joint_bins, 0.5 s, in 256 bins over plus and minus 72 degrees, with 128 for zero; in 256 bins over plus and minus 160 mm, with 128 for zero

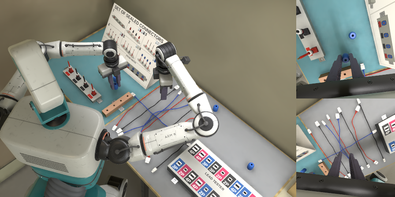R joints 125 64 -98 109 -68 107 -63, 384 -319 194, 0 0 -100, -94 -34 0, 24. L joints 102 -1 -99 70 104 -85 117, 479 -57 54, 1 0 -100, 73 -68 1, 24. Torso joints 248. Base. Camera -412 -464 1278, 57 15 -81, 26 -97 0

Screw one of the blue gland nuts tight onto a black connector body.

128 128 128 128 128 128 128 48 140 155 128 146 135 121 175 32 129 128 128 128
